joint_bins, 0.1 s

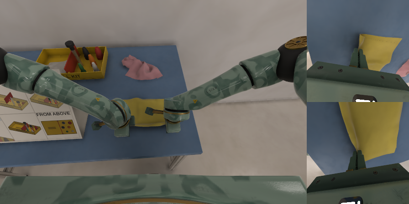R joints 86 17 -125 110 -146 72 -5, 365 -68 27, 21 1 -98, 98 6 21, 2. L joints 86 24 -128 117 68 -74 44, 352 115 27, 23 1 -97, 97 6 23, 2. Torso joints 419. Base. Head 0 57. Camera 111 0 593, 54 0 -84, 0 -100 0

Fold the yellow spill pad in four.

128 128 128 128 128 128 128 91 128 128 128 128 128 128 128 91 128 128 128 128 128 128
